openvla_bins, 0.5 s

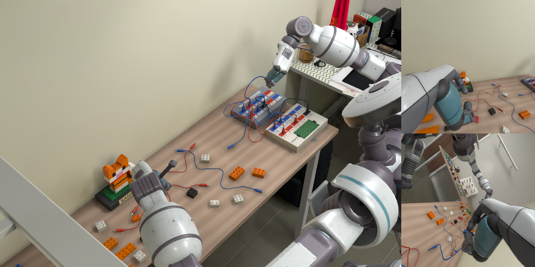R 260 -194 2054, -52 68 52, -22 48 -85, 0, tips 26 43 133, 28 68 135, 8 56 79. L -133 154 1719, 40 30 87, 74 45 -50, 10, tips 24 -37 134, 26 -80 135, 8 -54 93. Camera 1560, -1 -73 -68

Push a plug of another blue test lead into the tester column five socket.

130 109 215 146 83 151 0 128 129 128 128 127 128 128 128 128 128 128 128 128 128 128 22 128 128 128 128 128 128 128 128 128
